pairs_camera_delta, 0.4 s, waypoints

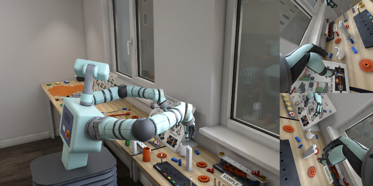R 250 227 1373, 3 96 27, 55 -24 80, 25, tips 13 20 105, 17 58 106, 3 58 105. L 192 196 1636, 3 96 28, -88 -11 46, 54, tips 12 -6 104, 17 -73 106, 4 -73 105. Base. Camera 816, -3 -96 -27

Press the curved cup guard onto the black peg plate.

R: position x=-1 y=-1 z=+0 rotation rx=-0.1 ry=+0.0 rz=-0.1 thumb thumb_x=+0 thumb_y=+0 thumb_z=-1 index index_x=+0 index_y=+0 index_z=+0 middle middle_x=+0 middle_y=+0 middle_z=+0 | L: position x=-1 y=-1 z=+1 rotation rx=-0.1 ry=+0.0 rz=-0.1 grip=-1 index index_x=+0 index_y=+0 index_z=+0 middle middle_x=+0 middle_y=-1 middle_z=+0 | base forward=+7 left=-78 turn_left=-0.1
